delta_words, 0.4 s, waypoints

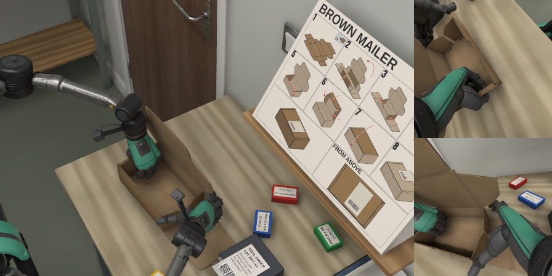R -66 1225 857, -52 63 57, 81 15 57, 96, tips 13 -37 105, 21 130 106, 4 130 109, -13 130 104, -31 125 83. L -208 1262 1020, -25 91 34, -56 -42 72, 8, tips 16 -38 122, 21 -60 124, 4 -61 125, -12 -60 121, -27 -59 109. Base. Camera 2083, 0 74 67, 100 1 0

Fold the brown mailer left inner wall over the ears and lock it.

R right 3 up 15 near 18 tipaway 0t501500501i500499501m500500500r500499501l500500500 L left 25 down 7 away 34 tipaway 1 tipleft 1 close 8t500490497i500505499m500504499r500502499l500500500
